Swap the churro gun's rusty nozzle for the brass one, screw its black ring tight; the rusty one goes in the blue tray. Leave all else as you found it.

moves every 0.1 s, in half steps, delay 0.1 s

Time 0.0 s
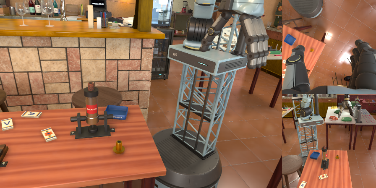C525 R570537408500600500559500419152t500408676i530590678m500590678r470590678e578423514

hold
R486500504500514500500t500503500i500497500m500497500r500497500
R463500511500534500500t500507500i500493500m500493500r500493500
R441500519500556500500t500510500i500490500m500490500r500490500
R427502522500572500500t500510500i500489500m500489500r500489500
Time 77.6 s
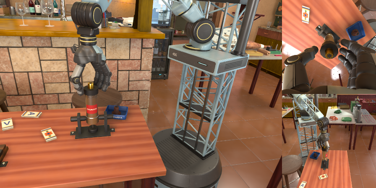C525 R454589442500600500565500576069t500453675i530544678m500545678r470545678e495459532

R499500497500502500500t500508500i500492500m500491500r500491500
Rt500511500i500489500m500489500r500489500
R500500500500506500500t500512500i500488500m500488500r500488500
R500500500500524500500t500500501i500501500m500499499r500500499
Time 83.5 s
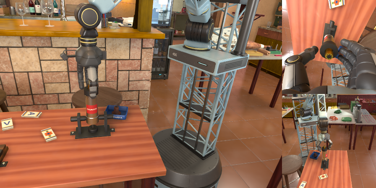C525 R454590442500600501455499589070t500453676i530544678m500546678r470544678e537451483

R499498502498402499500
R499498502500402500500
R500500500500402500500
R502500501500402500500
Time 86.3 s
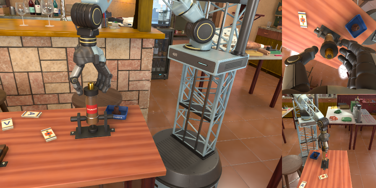C525 R454590442500600500572500570069t500453676i530544678m500545678r470544678e495459531

hold
hold
Rt500502500i500498500m500498500r500498500
Rt500505500i500495500m500495500r500495500
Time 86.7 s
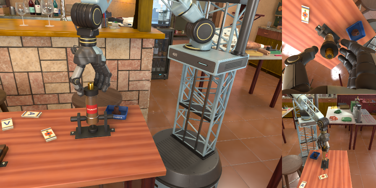C525 R454590442500600500565500576069t500453676i530544678m500545678r470544678e494460532

R498500499500502500500t500509500i500492500m500492500r500491500
R498500499500506500500t500511500i500489500m500489500r500489500
R500500500500524500500t500512500i500488500m500493500r500488500
R500498500500546500500t500501500i500501500m500499500r500501500
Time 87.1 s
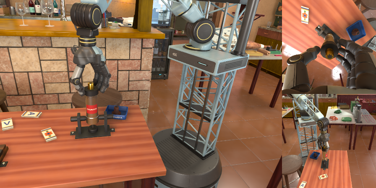C525 R454590442500600500567500574056t500461676i530535678m500540678r470535678e494460532

R500500500500570500500t500504499i500502500m500496499r500501500
R499500502500584500500t500509497i500500499m500493498r500500499
R499500502499592502500t500512496i500496498m500491498r500496498
R501500503500594500500t500511497i500496499m500491498
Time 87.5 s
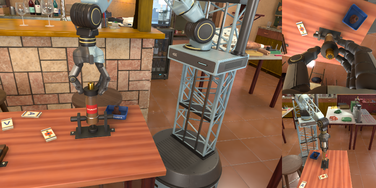C525 R454590442500600500595500531055t500463675i530534678m500541678r470533678e498457528

R502498501500594500500t500513497i500495499m500487498r500494499
R502498501500592500500r500496500
R502498501500592500500m500486498
R502498501500594500500t500513497i500497500m500485498r500497500
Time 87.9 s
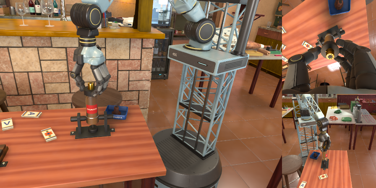C525 R454590443500600500593500464054t500464675i530529676m500541678r470529677e504453521

R502498501500594500500
R502498501502592501500
R501500498502592501500
R501500498500594500500
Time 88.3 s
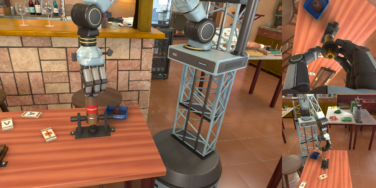C525 R454590443501600500550500413053t500464675i530527676m500541678r470529677e510450515

R500500500499594502500
R500500500500592500500
R498500499502592501500
R498500499502594501500
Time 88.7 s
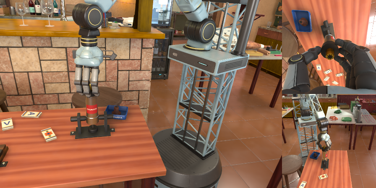C525 R455590443501600499485500401053t500464675i530527676m500541678r470528677e516448509

R498500499500594500500
R498500499500592500500
R498500499500592500500
R498500499500594500500
